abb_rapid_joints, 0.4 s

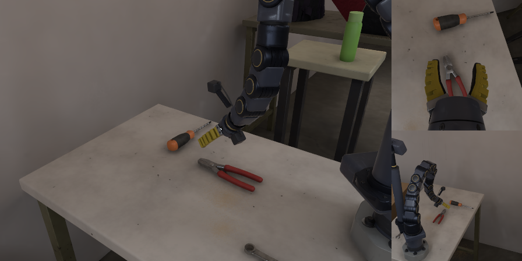R joints -55 15 9 35 29 -17 166, 307 288 88, 61 25 -75, 38 -93 0, 59. Camera -398 450 526, 86 -13 -50, -16 -99 -1
MoveAbsJ [-54.7,14.8,9.4,35.0,29.1,-17.3,166.4], vmax, fine, tool0;
g_MoveTo 59.4;

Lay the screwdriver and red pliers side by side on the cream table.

MoveAbsJ [-62.8,16.1,11.0,30.9,52.4,-17.1,160.1], vmax, fine, tool0;
g_MoveTo 57.9;
